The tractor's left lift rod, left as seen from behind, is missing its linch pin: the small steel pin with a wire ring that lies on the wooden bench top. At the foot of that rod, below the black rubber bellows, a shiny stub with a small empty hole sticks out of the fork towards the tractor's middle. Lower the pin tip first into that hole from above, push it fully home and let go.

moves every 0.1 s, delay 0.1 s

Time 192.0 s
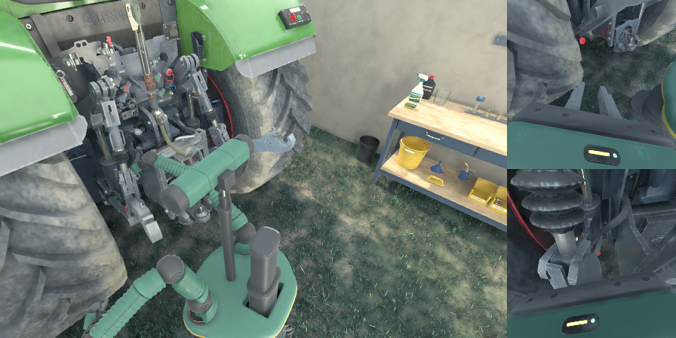C539 R337757561439566543557499582000e447745515 L367779382477559577596528508031e437715380

R501511502
R501510501
R501510501
R501510501
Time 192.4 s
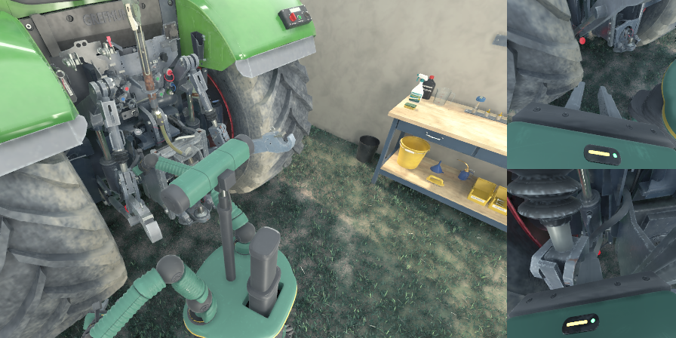C539 R337761561439566543557499582000e450744518 L367779382477559577596528508031e437716380

R501510501
R500512502
R499513503
hold
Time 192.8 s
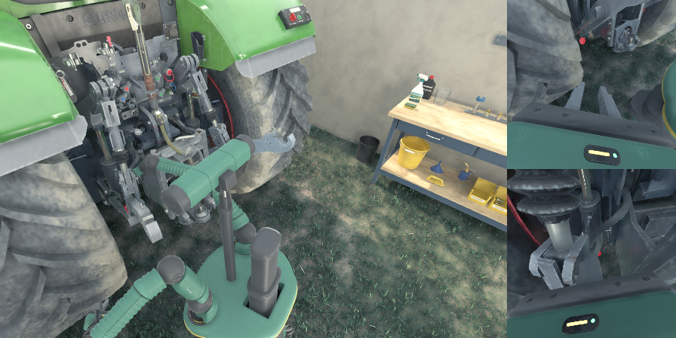C539 R337761561437565543557500582000e451744519 L368779381476559578596528508031e437715380

hold
R500508501
R502503499498500497510
R505500496498503498507
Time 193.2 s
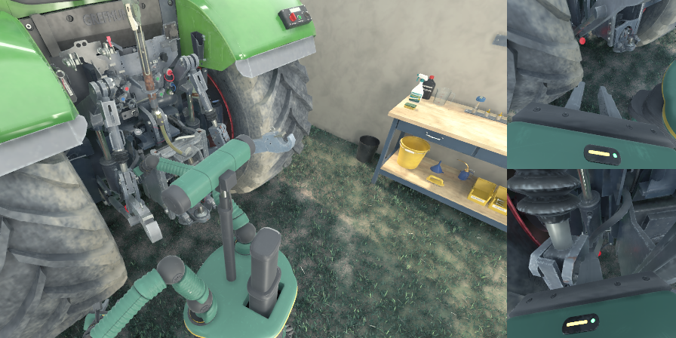C539 R337761561438565543557500582000e451744519 L367779381477559577596528508031e437716380

R508498494499508499512
R511500489501512500500e503492494
R512502488502514502500
R512506493506513505500
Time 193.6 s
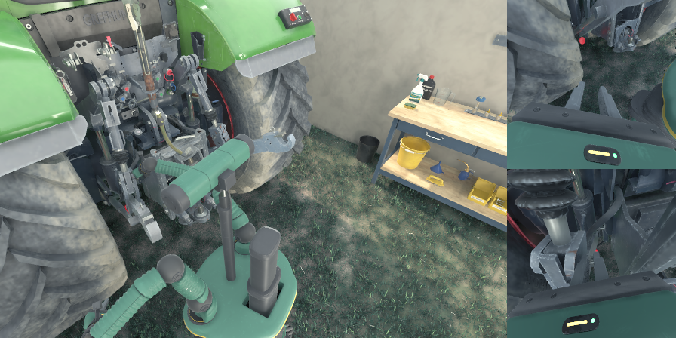C539 R341762558445565552569500573012e453740517 L367779382477559577596528508031e437716380

R509509496509511508500
R507511499509508509500
R504509500507506508500
R501506503504504504500
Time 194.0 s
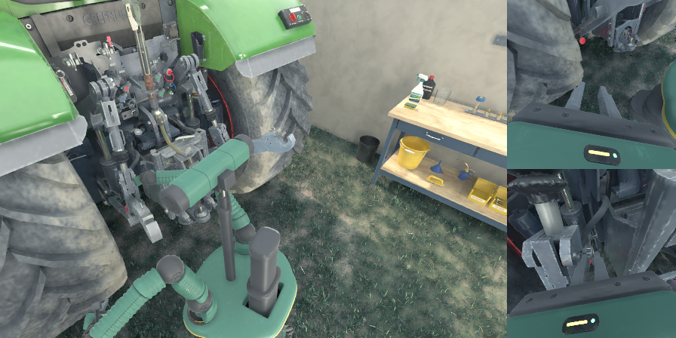C539 R343767557446552566577500563012e458735515 L367779382477559577596528508031e437716380

R499504504
hold
hold
hold
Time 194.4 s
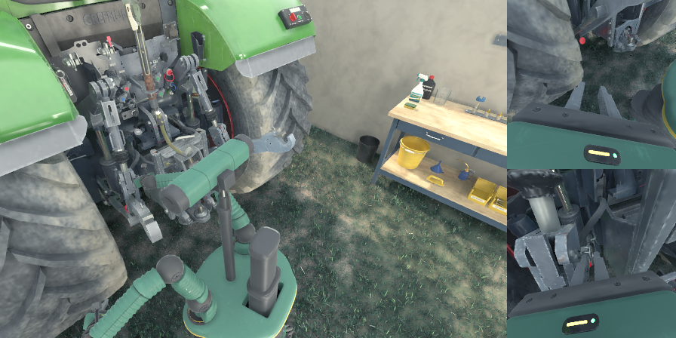C539 R343768558446550568578499562012e457735514 L367779382477559577596528508031e437716380

R501498501500500500488
hold
hold
R503499502
hold
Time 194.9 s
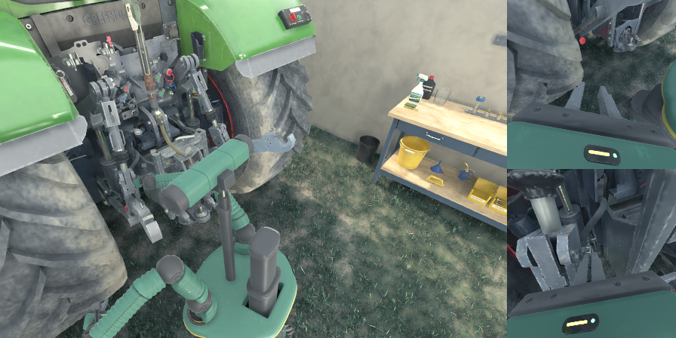C539 R342768558446550568578500562003e457736514 L367779382477559577596528508031e438716380

hold
R503498502
R503497502
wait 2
R503497502501500500510
R503498502501500500509
hold
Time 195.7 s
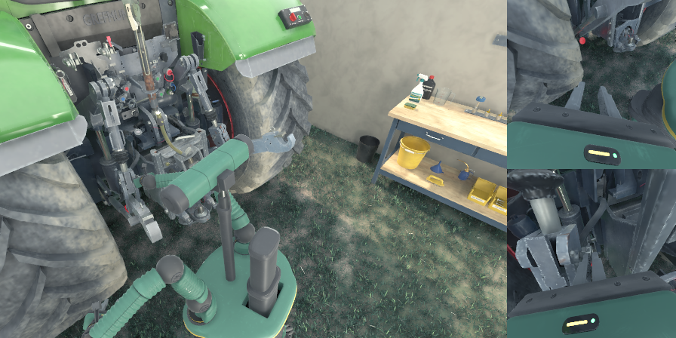C539 R342768558447550568579500562012e457735514 L367779382477559577596528508031e438716380

hold
R503497498
R506494494
R512488489499498499511
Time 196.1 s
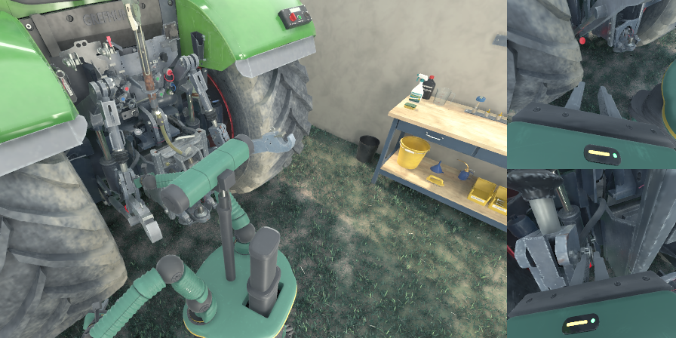C539 R343768558446550568578500562012e458735514 L367779382477559577596528508031e437716380

R519481483497497497500
R528474480494495495535e524484497
R534468477491492492500e529484499
R534469479491491491523
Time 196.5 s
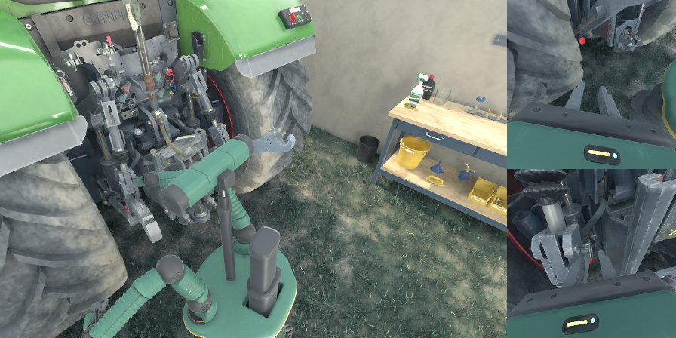C539 R349761551445554564576499565037e465729512 L367779382477559577596528508031e437716380

R527475483492492492500
R517484489494494495500
R508492495
hold
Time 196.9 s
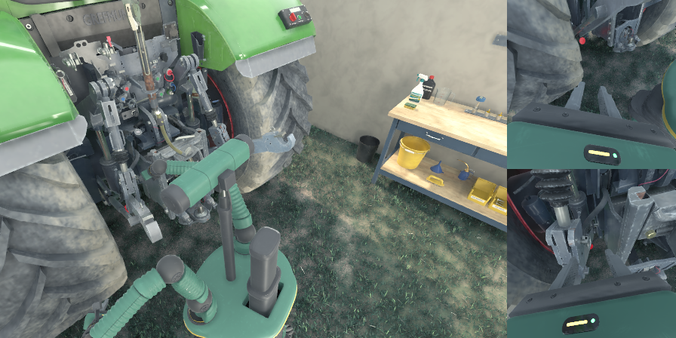C539 R361750543445566550567500574060e474725511 L367779382477559577596528508031e437715380

hold
hold
hold
hold
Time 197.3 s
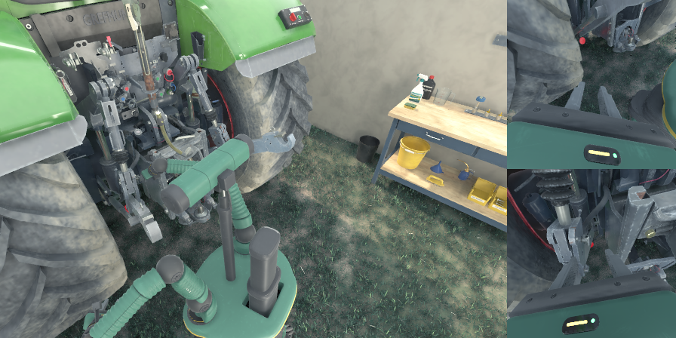C539 R361750543445567550567500574060e474725511 L367779382477559577596528508031e437715380

hold
hold
hold
hold
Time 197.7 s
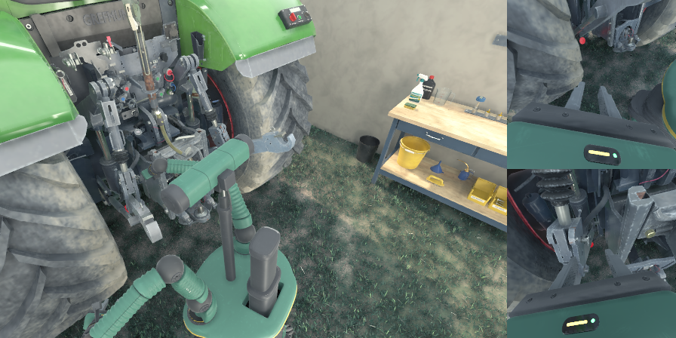C539 R361750543445567550567500574060e474725511 L367779382477559577596528508031e437715380

done
